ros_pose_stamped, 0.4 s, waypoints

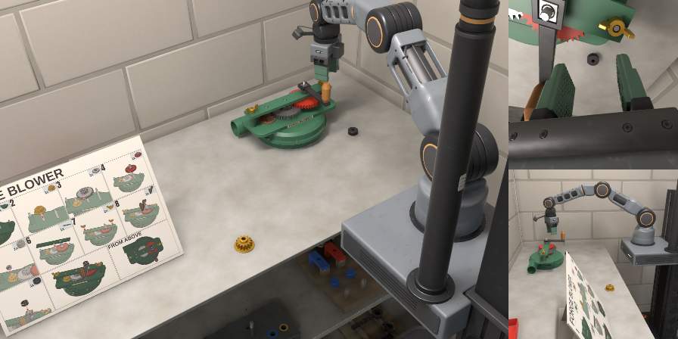R 647 -114 179, 0 -1 -100, 47 -88 1, 48. Base. Camera -552 787 1015, 69 -37 -62, -52 -85 -7
pose: {position: {x: 0.6474, y: -0.1136, z: 0.1795}, orientation: {x: 0.970, y: 0.244, z: -0.001, w: 0.004}}
gripper: {position: 0.0477}
base: {forward: 0.0000, left: 0.0000, turn_left: 0.000}

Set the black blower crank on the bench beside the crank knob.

pose: {position: {x: 0.6684, y: -0.0615, z: 0.1862}, orientation: {x: 1.000, y: -0.007, z: 0.001, w: 0.004}}
